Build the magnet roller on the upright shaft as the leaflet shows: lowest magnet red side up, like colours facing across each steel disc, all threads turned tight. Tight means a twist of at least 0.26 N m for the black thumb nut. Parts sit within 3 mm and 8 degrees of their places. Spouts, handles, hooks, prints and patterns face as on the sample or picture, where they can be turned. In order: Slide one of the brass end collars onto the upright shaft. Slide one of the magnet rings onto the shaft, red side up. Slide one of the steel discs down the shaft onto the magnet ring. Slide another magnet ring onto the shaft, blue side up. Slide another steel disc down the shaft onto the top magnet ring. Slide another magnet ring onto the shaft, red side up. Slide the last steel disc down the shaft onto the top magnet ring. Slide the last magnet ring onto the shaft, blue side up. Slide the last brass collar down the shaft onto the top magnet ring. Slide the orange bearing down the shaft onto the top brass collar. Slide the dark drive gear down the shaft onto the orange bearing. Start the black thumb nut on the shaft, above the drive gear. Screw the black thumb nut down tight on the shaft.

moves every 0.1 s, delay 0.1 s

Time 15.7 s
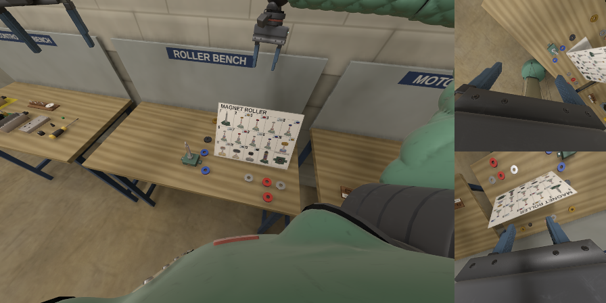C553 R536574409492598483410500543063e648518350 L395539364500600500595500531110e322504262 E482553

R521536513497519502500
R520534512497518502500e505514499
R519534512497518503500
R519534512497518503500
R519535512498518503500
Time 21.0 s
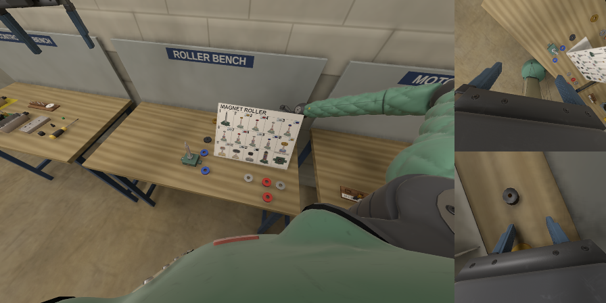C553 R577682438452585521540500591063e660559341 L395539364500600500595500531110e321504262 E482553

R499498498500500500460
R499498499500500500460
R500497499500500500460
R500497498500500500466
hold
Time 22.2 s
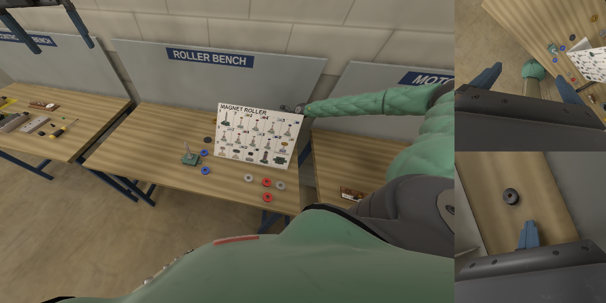C553 R577682438452585521540500592006e660559342 L395539364500600500595500531110e321504262 E482553

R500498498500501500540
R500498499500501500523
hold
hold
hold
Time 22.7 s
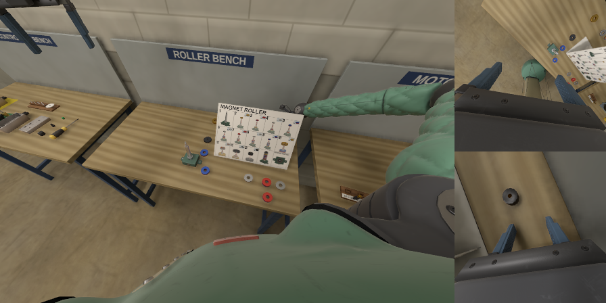C553 R577682438452585521541500591062e660559341 L395539364500600500595500531110e321504262 E482553

R501496496501497500500
R503495494501495500500
R505493491500492500500
R506491489500489500500
R509488487500486500500
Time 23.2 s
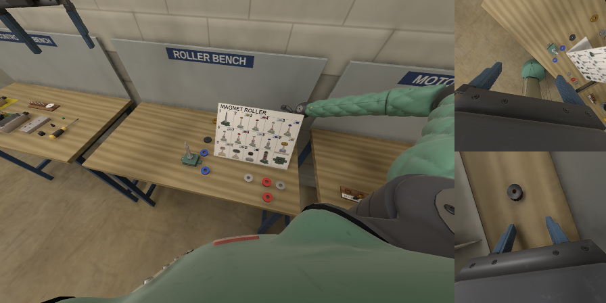C553 R579680435450585516530500595062e662559339 L395539364500600500595500531110e321504262 E482553

R510486485500484500500
R510484484500483500500
R510483484500482500500
R511482484500481500500
R510482484500481500500
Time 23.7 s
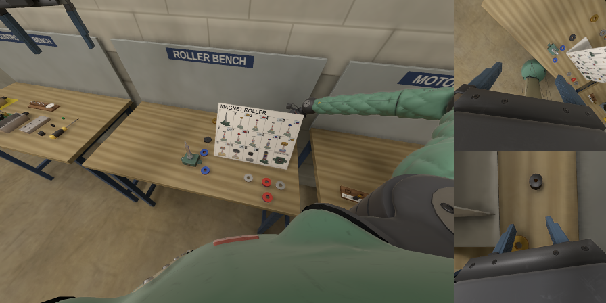C553 R585673428447585500499499600062e666559333 L395539364500600500595500531110e321504262 E482553

R511482484500481500500
R511483484500482500500
R510486484500483500500
R510490485500484500500e497497505
R508498488499486500500
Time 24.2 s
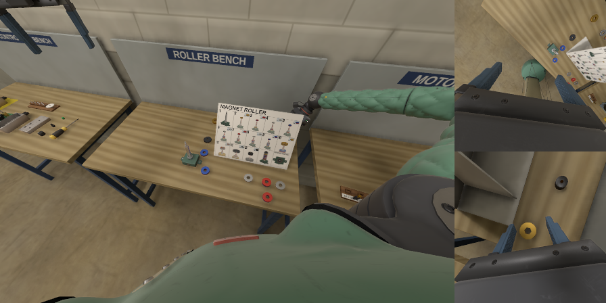C553 R591666420450585484467499595062e669557330 L395539364500600500595500531110e321504262 E482553

R506506491499488499500
R502510494500490499500
R500509497500492500500
R500505498500494500500
R500503498500496500500
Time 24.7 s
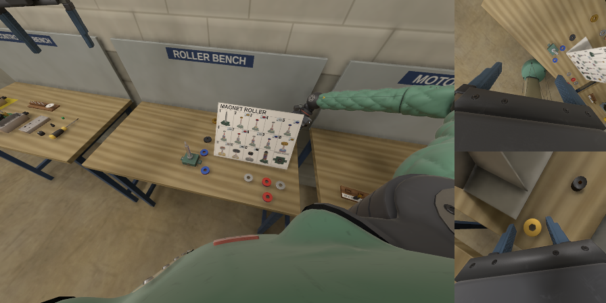C553 R593670418454585475452500588062e666558333 L395539364500600500595500531110e321504262 E482553

hold
hold
hold
hold
R500506499
R500514499
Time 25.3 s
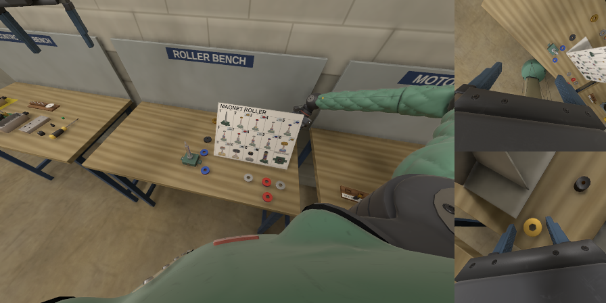C553 R593671418454585474450500587062e666559334 L395539364500600500595500531110e321504262 E482553

R499518498
R499518499500500499500
R500516499
R500510498
R500505498
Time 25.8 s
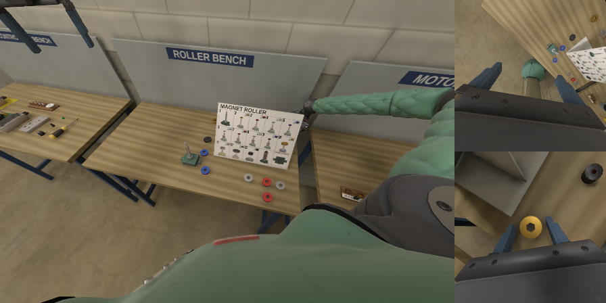C553 R593681418455585473450500587062e663562337 L395539364500600500595500531110e321504262 E482553

hold
hold
R499498499500500500460
R499499499500500500460
R500499499500500500460
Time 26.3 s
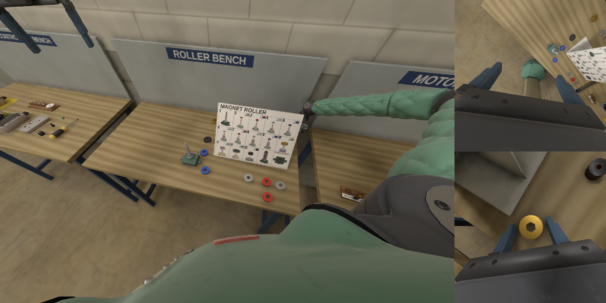C553 R593682418454585473450500587055e663562338 L395539364500600500595500531110e321504262 E482553

R500498499501500500460
R500498499501500500490
R500498499500500500490
R500498499500500500490
R499498499
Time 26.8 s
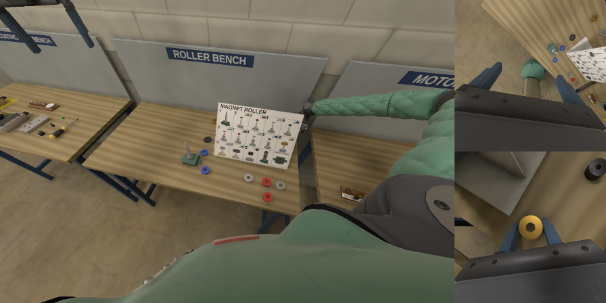C553 R593682418454585474450500587047e663562338 L395539364500600500595500531110e321504262 E482553

hold
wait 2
R499491498
R499482498e499495502
R498472499e500491501
R497464499
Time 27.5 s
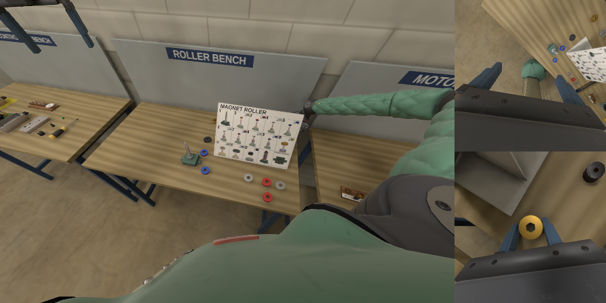C553 R593678418454585474450500587047e664560335 L395539364500600500595500531110e321504262 E482553

R494456499500501500500
R491450499
R487446500500501500500
R485447500499501500500
R481447500
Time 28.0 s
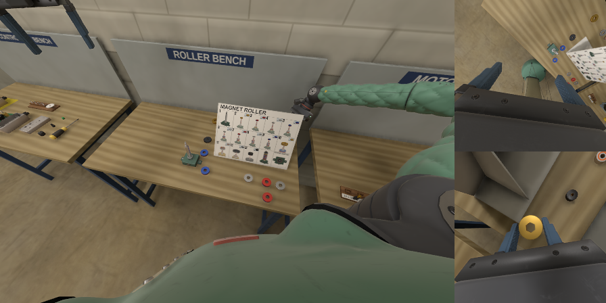C553 R588654418454585475452500588047e669554329 L395539364500600500595500531110e321504262 E482553

R478449499500501501500e498490505
R474449499e496490507
R471451498500501500500e494491509
R468454497e491491513
R465456497500501500500e489490516
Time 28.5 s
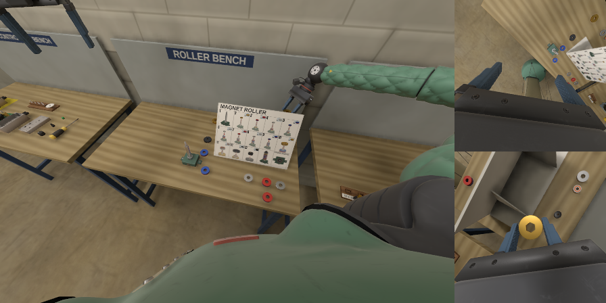C553 R575628418454585476453500588047e669549329 L395539364500600500595500531110e321504262 E482553

R462459496
R460462495500501500500
R457465494
R454468493500501501500
R452472491500502501500e480488525
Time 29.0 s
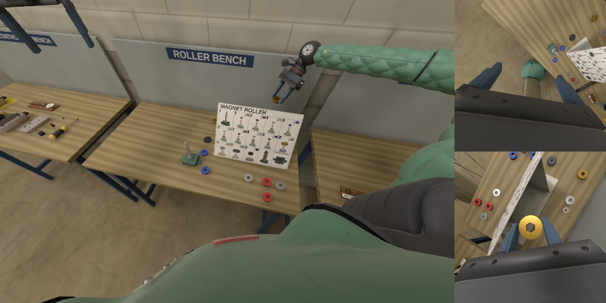C553 R555609416453585476455500589047e664545336 L395539364500600500595500531110e321504262 E482553

R452477490
R450481488500501500500
R448484487
R447489485500501500500e472491530
R447493484e472491529
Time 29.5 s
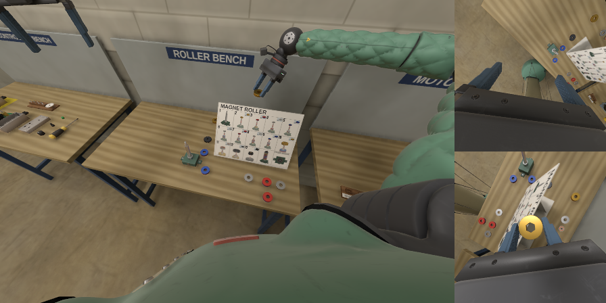C553 R529599411453585477457500590047e654539348 L395539364500600500595500531110e322504262 E482553

R448498483500501501500e470493529
R448502481500501501500e468495529
R449505480500502500500e466495529
R450508479e465499529
R453512479e466500527
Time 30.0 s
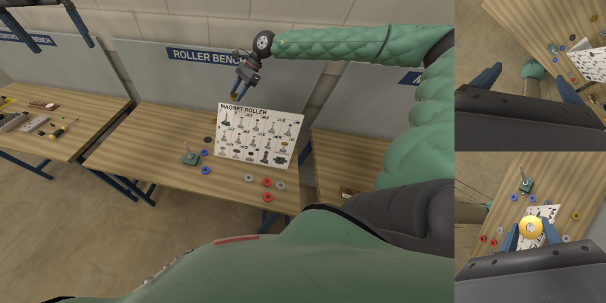C553 R502601402452585478459500591047e640536361 L395539364500600500595500531110e322504262 E482553

R454516478500501501500e463501527
R455520477e463504526
R457522478e462504525
R458525477500501500500
R461526476500502500500
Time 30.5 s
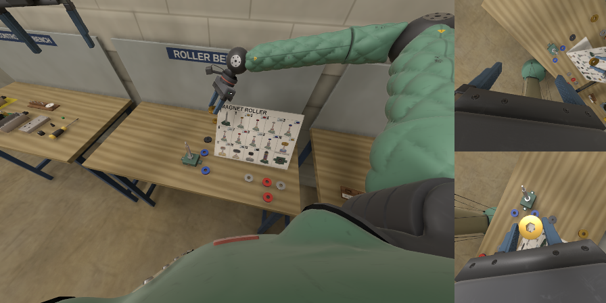C553 R478611391452585479460500592047e622536373 L395539364500600500595500531110e322504262 E482553

R465528477
R469528479
R474527481501501501500e465510516
R479525484
R485522487500501500500
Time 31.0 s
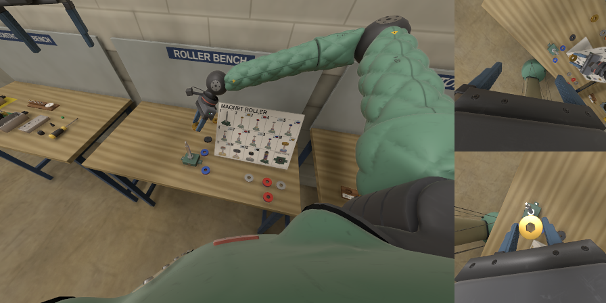C553 R461627380451585480462500592047e606540381 L395539364500600500595500531110e323504262 E482553

R490520489
R495515494
R497511496
R500504498
hold
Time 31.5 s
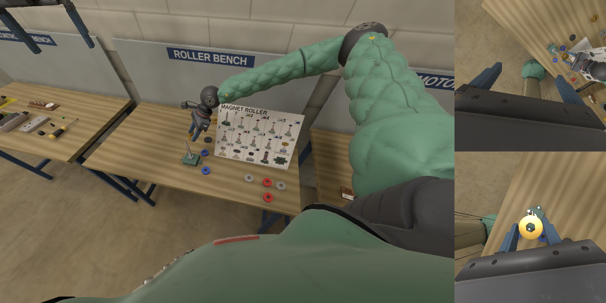C553 R456637376451585480462500593047e601544383 L395539364500600500595500531110e323504262 E482553

R502498499
hold
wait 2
R502499499
R503499500
hold
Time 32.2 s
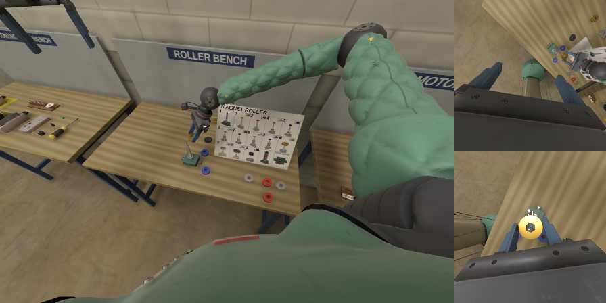C553 R456637376451585480462500593047e601544383 L395539364500600500595500531110e323504262 E482553

hold
hold
hold
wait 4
R495499496
R488500493
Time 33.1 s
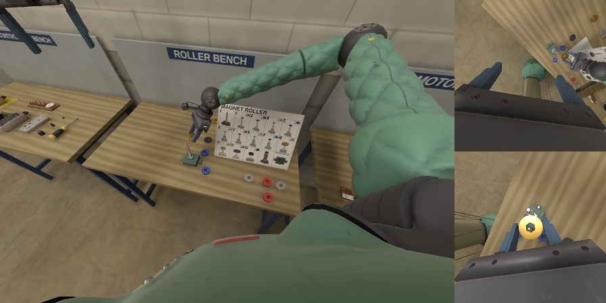C553 R456637376451585480462500593047e600544383 L395539364500600500595500531110e322504262 E482553

R480502491501501501500e474503508
R477506490e469503509
R484513492e475509507
R494519496500500500500
R501520499
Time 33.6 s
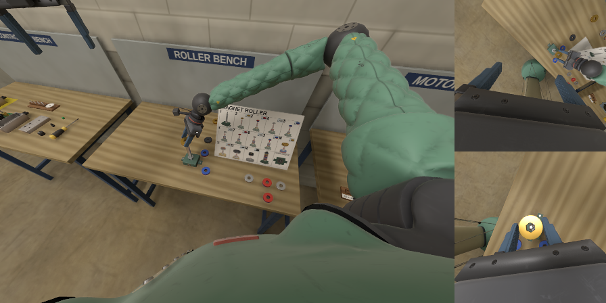C553 R447643373451585481463500593047e591545386 L395539364500600500595500531110e323504262 E482553

R502514500
R502515499
R501516498
R501521499
R501525499
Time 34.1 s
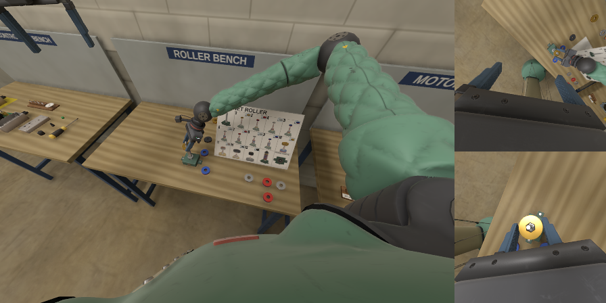C553 R447653373451585481463500593047e588551387 L395539364500600500595500531110e322504262 E482553

R501529499e489520502
R501529499
R501526499
R501521499
R501515499
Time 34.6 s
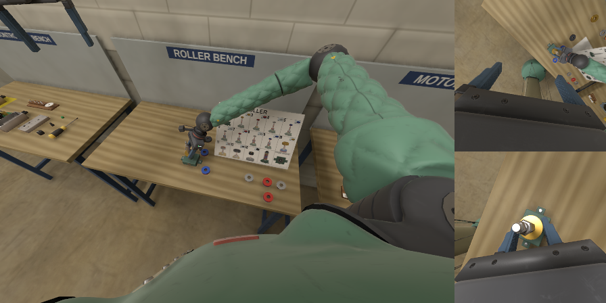C553 R447667373450585481463500593047e585559387 L395538364500600500595500531110e323504262 E482553

R501511499
R501504499
hold
hold
R501500499500500500515
hold
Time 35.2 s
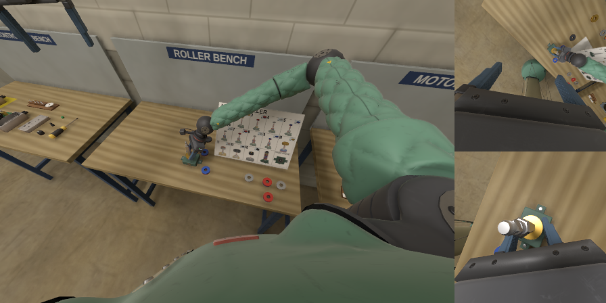C553 R447670373451585481463500593047e585561387 L395539364500600500595500531110e323504262 E482553

hold
hold
hold
hold
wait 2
R507495499
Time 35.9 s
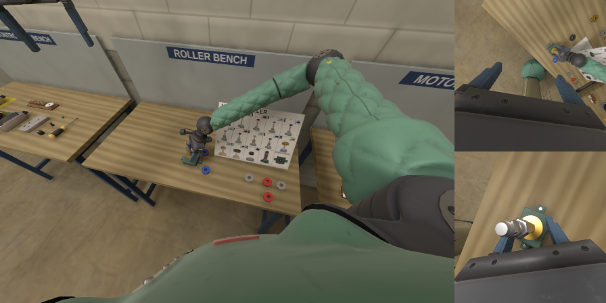C553 R447670373451585481463500593062e585561387 L395539364500600500595500531110e323504262 E482553

R513491500
R522489498e518495496
R530488494e523494494
R539489491e533493491
R545490487
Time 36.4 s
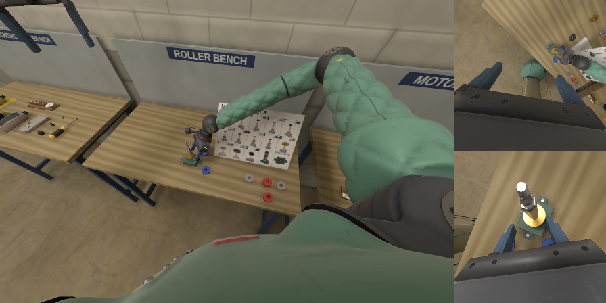C553 R458667372450585481463500593062e598557384 L396539364500600500595500531110e323504262 E482553

R549491485
R551492483
R551494482e545498479
R551495482e544497477
R551496481e543496475
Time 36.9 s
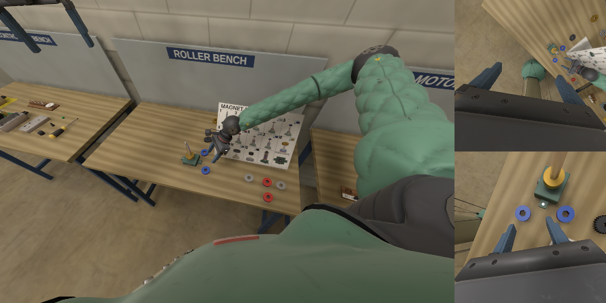C553 R483663364450585481463499593062e623554373 L395539364500600500595500531110e322504262 E482553

R550497481e548506469
R550497481e551512463
R551498480e549511460
R550498480e543503461
R549500480e542507457
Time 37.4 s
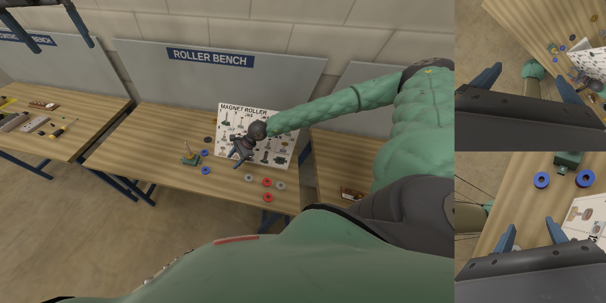C553 R510662355450585481463499593062e651557352 L395539364500600500595500531110e322504262 E482553

R549500480e543507452
R550502480e539504451
R547504481
R542505483
R537507485
